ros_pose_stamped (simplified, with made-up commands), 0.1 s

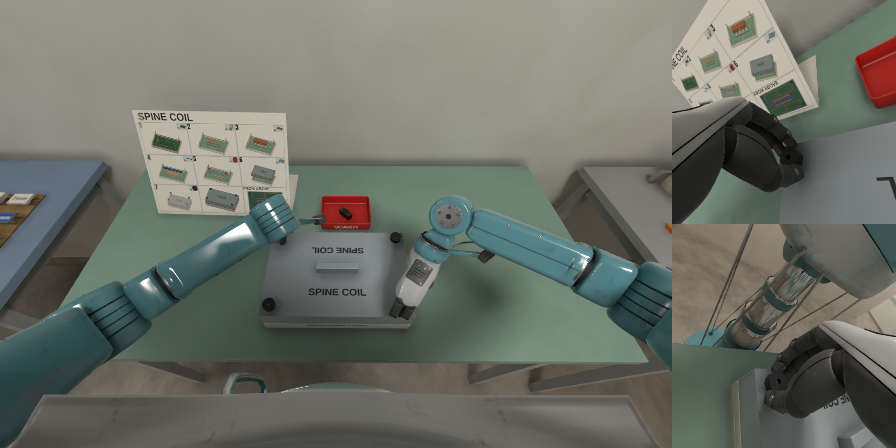R 307 -150 103, 0 -1 -100, -77 64 -1, 20, tips 14 27 124, 24 62 125, 6 63 125. L 485 144 103, 0 1 -100, -88 -48 0, 20, tips 15 -29 124, 24 -63 126, 6 -63 125. Base. Head 0 53. Camera 101 0 668, 60 0 -80, 0 -100 0
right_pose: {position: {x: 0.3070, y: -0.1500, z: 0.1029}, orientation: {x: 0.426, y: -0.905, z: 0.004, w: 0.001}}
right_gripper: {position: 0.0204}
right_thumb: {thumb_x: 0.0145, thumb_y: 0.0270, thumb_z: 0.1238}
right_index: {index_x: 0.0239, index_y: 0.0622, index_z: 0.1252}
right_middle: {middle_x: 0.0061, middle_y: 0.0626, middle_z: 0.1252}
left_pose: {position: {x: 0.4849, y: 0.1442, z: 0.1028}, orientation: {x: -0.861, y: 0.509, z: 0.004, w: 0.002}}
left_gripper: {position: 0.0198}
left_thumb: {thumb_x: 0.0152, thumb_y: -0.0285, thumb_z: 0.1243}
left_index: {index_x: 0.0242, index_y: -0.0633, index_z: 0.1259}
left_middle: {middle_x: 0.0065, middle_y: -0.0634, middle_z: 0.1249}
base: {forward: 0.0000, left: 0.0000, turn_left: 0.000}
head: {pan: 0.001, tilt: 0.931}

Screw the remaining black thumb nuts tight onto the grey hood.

right_pose: {position: {x: 0.3070, y: -0.1500, z: 0.1029}, orientation: {x: 0.190, y: -0.982, z: 0.003, w: 0.002}}
right_gripper: {position: 0.0054}
right_thumb: {thumb_x: 0.0168, thumb_y: 0.0393, thumb_z: 0.1210}
right_index: {index_x: 0.0229, index_y: 0.0551, index_z: 0.1235}
right_middle: {middle_x: 0.0058, middle_y: 0.0563, middle_z: 0.1229}
left_pose: {position: {x: 0.4838, y: 0.1441, z: 0.1028}, orientation: {x: -0.709, y: 0.705, z: 0.005, w: -0.003}}
left_gripper: {position: 0.0049}
left_thumb: {thumb_x: 0.0162, thumb_y: -0.0425, thumb_z: 0.1203}
left_index: {index_x: 0.0230, index_y: -0.0551, index_z: 0.1238}
left_middle: {middle_x: 0.0063, middle_y: -0.0594, middle_z: 0.1238}
base: {forward: 0.0000, left: -0.0001, turn_left: 0.000}
